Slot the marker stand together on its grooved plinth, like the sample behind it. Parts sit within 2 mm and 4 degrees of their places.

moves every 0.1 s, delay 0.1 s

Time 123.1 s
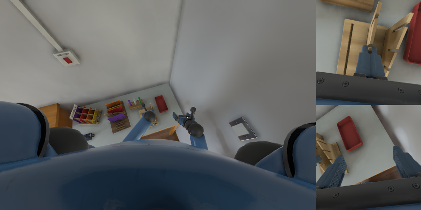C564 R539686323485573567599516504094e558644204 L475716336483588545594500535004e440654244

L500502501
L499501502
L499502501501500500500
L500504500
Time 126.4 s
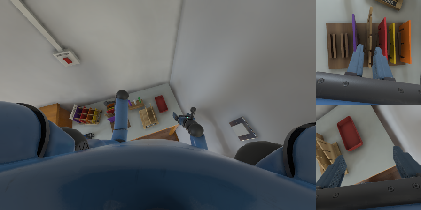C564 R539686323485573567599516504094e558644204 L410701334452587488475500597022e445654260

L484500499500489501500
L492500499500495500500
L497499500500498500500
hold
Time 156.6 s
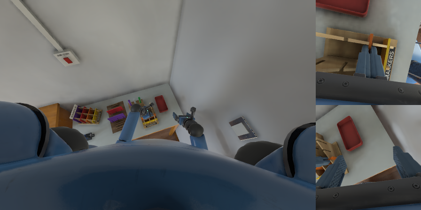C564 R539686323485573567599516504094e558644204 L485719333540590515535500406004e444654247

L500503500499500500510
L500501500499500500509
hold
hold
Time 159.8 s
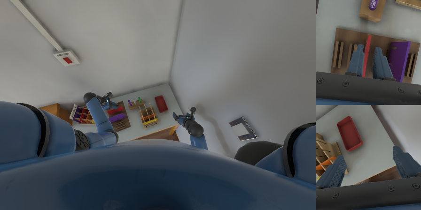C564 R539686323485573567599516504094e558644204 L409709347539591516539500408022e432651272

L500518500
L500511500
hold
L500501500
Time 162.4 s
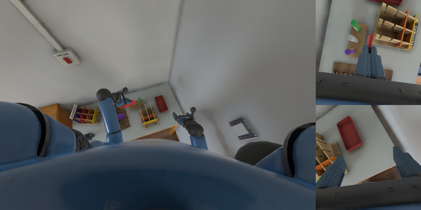C564 R539686323485573567599516504094e558644204 L448682345538588528537513408004e444655256

L554502495497501498500
L554503494494501499500
L548506494493501500500
L539509495493501501500
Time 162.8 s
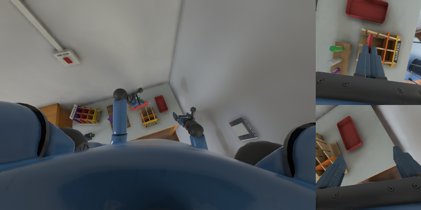C564 R539686323485573567599516504094e558644204 L471683343540589522536507407004e445655253

L526510497494501501500
L514508499496500500500
L506505499
hold
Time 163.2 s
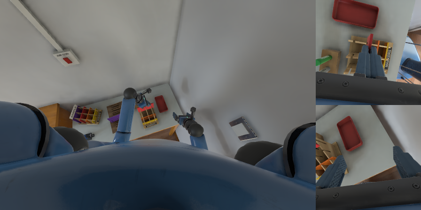C564 R539686323485573567599516504094e558644204 L481687342539591515535500406004e446655256

hold
hold
L499511500
L499521500
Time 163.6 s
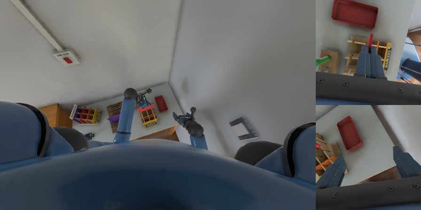C564 R539686323485573567599516504094e558644204 L482687342540591515535500406004e446655257

L499518500
L500511500
L500510500
L500512500
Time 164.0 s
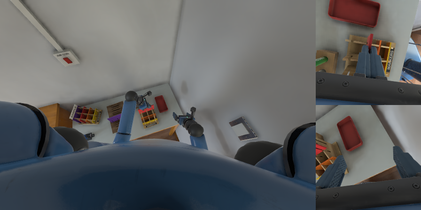C564 R539686323485573567599516504094e558644204 L481695341540591515535500406004e446655255

L500514499
L500515500
L500510500
hold
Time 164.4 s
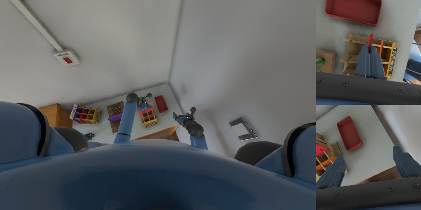C564 R539686323485573567599516504094e558644204 L481700342539591515535500406004e446655254

hold
hold
L501505500
L501509500500501500500
L500511500
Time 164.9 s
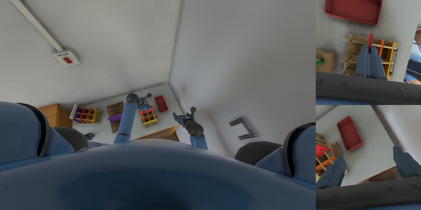C564 R539686323485573567599516504094e558644204 L481701342539591515535500406004e446655254

L500512500500500500500
L500508500
hold
hold
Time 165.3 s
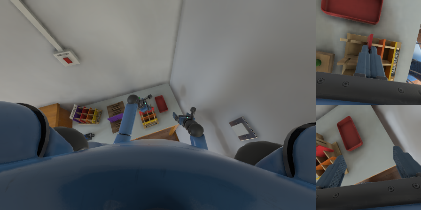C564 R539686323485573567599516504094e558644204 L481706342539591515535500406004e446655254

hold
L500509500
L500517500
L500519500
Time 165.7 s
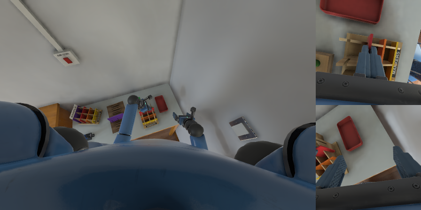C564 R539686323485573567599516504094e558644204 L481708342539591515535500406004e446655254

L501516500500500499500
L501514500
L501511500
L501507500
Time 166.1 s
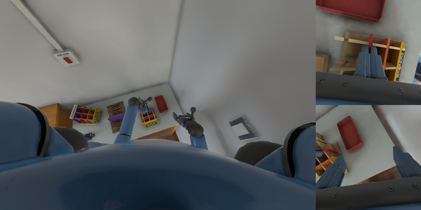C564 R539686323485573567599516504094e559644204 L481714342540590515535500406004e446655254

hold
hold
hold
L500503499500500500510
L500501499500500500509
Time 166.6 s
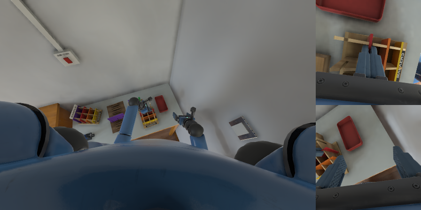C564 R539686323485573567599516504094e558644204 L481714342540590515535500406004e446655255

hold
hold
L500500500
L500497500
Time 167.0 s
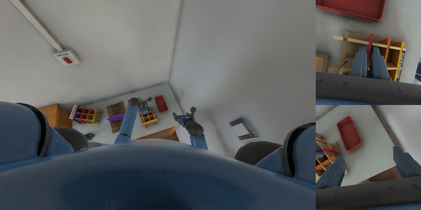C564 R539686323485573567599516504094e558644204 L481714341540591515535500406013e446655254

L500489500
L500478500
L497462500
L491453498500500500509
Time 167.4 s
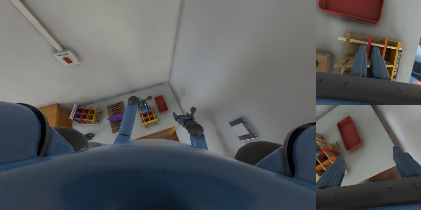C564 R539686323485573567599516504094e558644204 L481707341540590515535500406013e446655253

L473464495
L454483491499499500500
L444498489
L441507489500499500500
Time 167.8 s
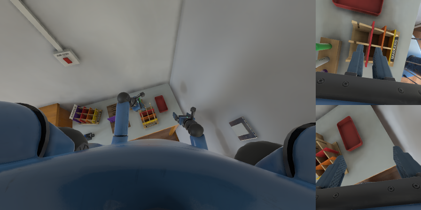C564 R539686323485573567599516504094e558644204 L467694339540590515536500407022e445655251

L440511489
L441511489500499501500
L441511490500498501500
L442511490
